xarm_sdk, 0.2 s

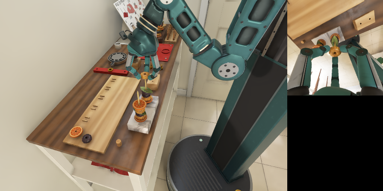R 336 -150 1020, 0 0 -100, -100 2 0, 31, tips 0 -25 152, 21 12 152, -19 11 152. Base. Camera 478 296 1356, -20 -70 -69, -94 34 -7
arm.set_servo_cartesian([336.0, -149.7, 1020.4, -179.9, -0.1, -91.2])
arm.set_gripper_position(176)
arm.move_thumb(0.0, -24.6, 151.5)
arm.move_index(20.7, 12.0, 151.5)
arm.move_middle(-19.2, 11.1, 152.0)
base.move(0.0, 0.0, 0.0)

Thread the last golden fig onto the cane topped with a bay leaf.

arm.set_servo_cartesian([336.0, -149.7, 1000.4, -179.8, -0.1, -91.2])
arm.set_gripper_position(91)
arm.move_thumb(0.0, -19.4, 149.6)
arm.move_index(14.8, 7.0, 148.6)
arm.move_middle(-13.2, 6.1, 149.5)
base.move(-0.2, 0.0, 0.0)
